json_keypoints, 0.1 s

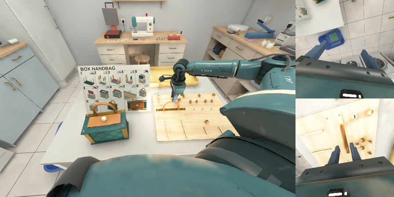R 416 -396 117, 0 -1 -100, 90 -44 0, 32. L 475 377 426, 0 0 -100, -61 79 0, 110. Base. Head -29 46. Camera 100 -39 580, 61 -34 -72, -49 -87 0
{"right": {"points": [416.0, -395.3, 237.3, 392.6, -384.4, 117.3, 439.0, -407.5, 117.3]}, "left": {"points": [475.0, 377.3, 546.0, 435.5, 428.3, 425.7, 515.3, 325.6, 426.3]}, "base": [0.0, 0.0, 0.000], "head": [-0.510, 0.801]}

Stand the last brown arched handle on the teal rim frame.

{"right": {"points": [415.1, -394.8, 233.3, 391.7, -384.0, 113.3, 438.1, -407.0, 113.3]}, "left": {"points": [475.3, 377.4, 545.8, 435.8, 428.3, 425.5, 515.5, 325.6, 426.1]}, "head": [-0.508, 0.801]}
